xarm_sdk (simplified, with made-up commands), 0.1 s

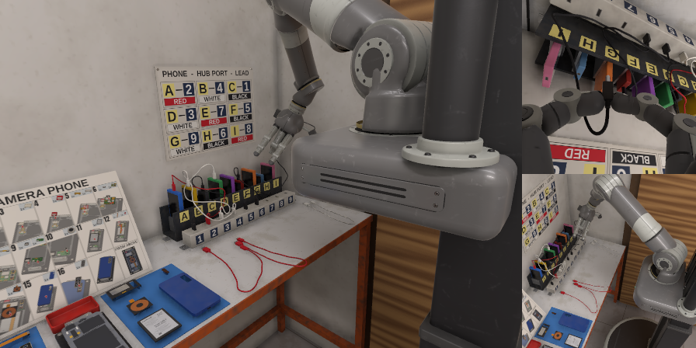R 648 -349 1013, 45 18 -88, -39 92 -1, 5, tips 0 -17 157, 30 126 156, 0 12 159, -30 126 156. Base. Camera -153 535 1267, 68 -68 -27, -72 -70 -4
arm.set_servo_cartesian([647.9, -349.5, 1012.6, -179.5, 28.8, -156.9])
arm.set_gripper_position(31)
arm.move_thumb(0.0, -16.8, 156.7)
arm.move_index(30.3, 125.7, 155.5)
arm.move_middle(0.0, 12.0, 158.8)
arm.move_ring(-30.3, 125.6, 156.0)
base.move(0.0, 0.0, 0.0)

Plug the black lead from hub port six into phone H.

arm.set_servo_cartesian([657.9, -351.8, 1010.6, -179.3, 29.0, -154.5])
arm.set_gripper_position(0)
arm.move_thumb(0.0, -4.2, 149.8)
arm.move_index(30.3, 126.0, 155.3)
arm.move_middle(0.0, -8.0, 146.7)
arm.move_ring(-30.3, 125.0, 156.5)
